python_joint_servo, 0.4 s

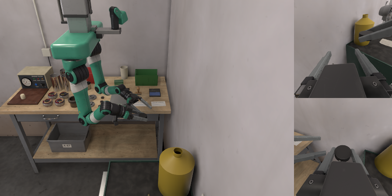R joints 34 -4 142 -136 89 148, 364 -243 228, 84 27 -47, 31 -95 0, 51. L joints -42 2 113 0 -42 0, 376 -138 200, 71 -64 -27, -67 -74 0, 80. Torso joints 460. Base. Camera 370 -1235 1002, 1 84 -54, 100 -1 1
right.servo_j([0.599, -0.075, 2.476, -2.369, 1.552, 2.579])
right.gripper.move(0.051)
left.servo_j([-0.729, 0.040, 1.980, 0.008, -0.724, -0.005])
left.gripper.move(0.080)
torso.move(0.460)
base.move(0.000, 0.000, 0.000)

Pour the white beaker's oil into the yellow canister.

right.servo_j([0.599, -0.073, 2.480, -2.369, 1.557, 2.583])
right.gripper.move(0.041)
left.servo_j([-0.729, 0.041, 1.985, 0.008, -0.732, -0.005])
torso.move(0.416)
